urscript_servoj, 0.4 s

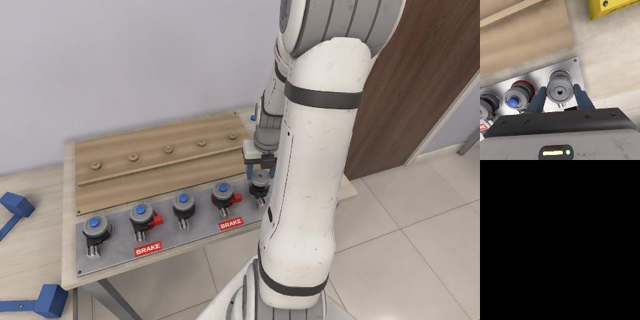R joints 49 18 134 0 29 -8, 303 -277 959, 0 1 -100, -66 -76 0, 54. Torso joints 553. Base. Camera 50 155 1594, 39 -52 -76, -74 -66 6
servoj([0.8527, 0.3200, 2.3301, 0.0027, 0.4982, -0.1408])
rq_move(130)
set_torso([0.553])
set_base([0.000, 0.000, 0.0000])

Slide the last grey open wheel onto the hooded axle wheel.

servoj([0.8528, 0.3688, 2.3392, 0.0031, 0.4401, -0.1413])
rq_move(153)
set_base([0.000, 0.000, 0.0004])
